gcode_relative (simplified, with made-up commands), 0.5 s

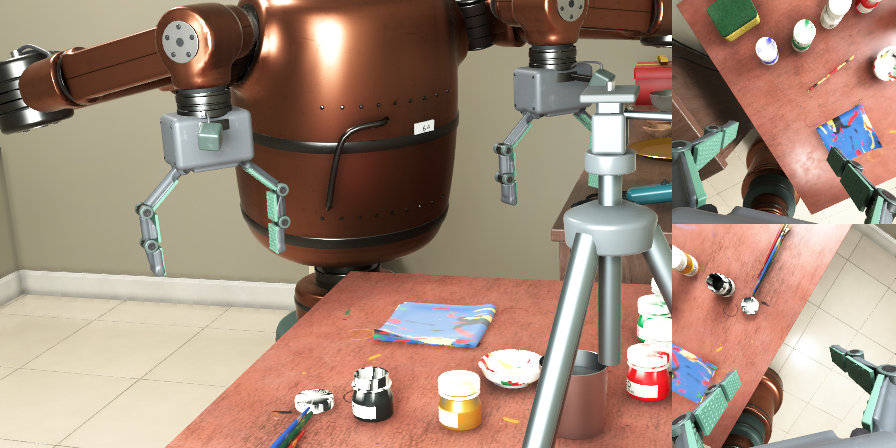R 577 -435 157, 0 0 -100, 0 -100 0, 138. L 560 68 155, 0 0 -100, 0 -100 0, 138. Camera 1716 -797 511, -88 40 -26, 43 90 -7

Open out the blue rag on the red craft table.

T1 G91 G1 X-9.8 Y40.1 Z-8.9 A0.0 B0.0 C6.2 S94.9
T2 G91 G1 X-19.7 Y-1.9 Z-2.4 A0.0 B0.0 C-6.3 S91.0
